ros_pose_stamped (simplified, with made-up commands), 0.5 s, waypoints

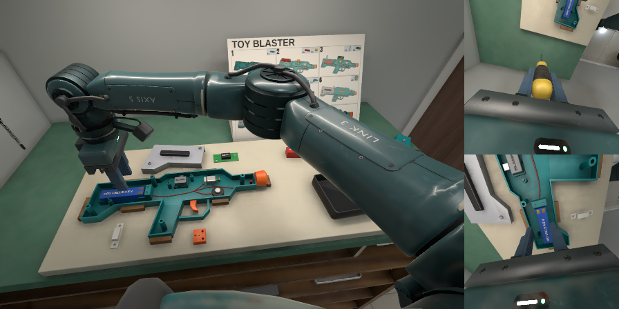R 488 93 89, 0 0 -100, -98 21 0, 33. L 586 277 300, 0 -1 -100, -98 21 0, 29. Base. Head -19 43. Camera 108 -26 459, 69 -24 -68, -33 -95 0
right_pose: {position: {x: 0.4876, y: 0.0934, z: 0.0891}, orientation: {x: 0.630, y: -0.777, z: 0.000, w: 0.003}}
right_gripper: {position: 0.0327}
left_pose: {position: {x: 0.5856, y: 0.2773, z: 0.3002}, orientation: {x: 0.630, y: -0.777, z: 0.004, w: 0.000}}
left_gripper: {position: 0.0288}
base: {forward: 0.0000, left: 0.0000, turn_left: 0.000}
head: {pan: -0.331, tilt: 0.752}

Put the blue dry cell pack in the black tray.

right_pose: {position: {x: 0.4849, y: 0.1036, z: 0.0765}, orientation: {x: 0.630, y: -0.776, z: -0.001, w: 0.001}}
left_pose: {position: {x: 0.5856, y: 0.2767, z: 0.3002}, orientation: {x: 0.630, y: -0.777, z: 0.003, w: 0.000}}
left_gripper: {position: 0.0004}
base: {forward: -0.0001, left: 0.0002, turn_left: 0.000}
